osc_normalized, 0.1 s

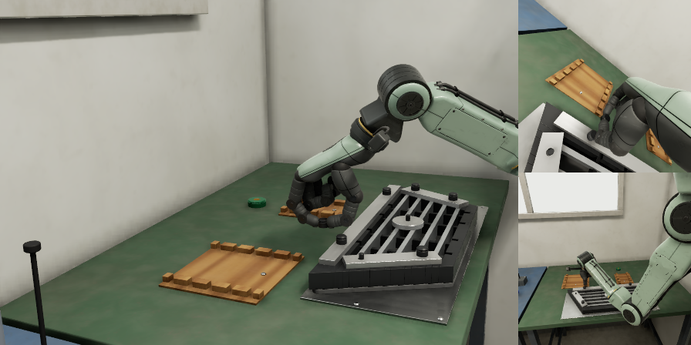R 592 237 70, 1 0 -100, 99 -13 1, 4, tips 22 39 128, 24 70 131, 8 54 76, -13 52 67. Base. Camera 387 1175 417, 31 -92 -25, -95 -31 -4

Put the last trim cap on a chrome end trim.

[-0.117, 0.101, -0.002, 0.000, 0.000, 0.000, 1.00, 0.000, 0.000, 0.000, 0.000, 0.000, 0.000, 0.000, 0.000, 0.000, 0.000, 0.000, 0.000, 0.000, 0.000, 0.000]
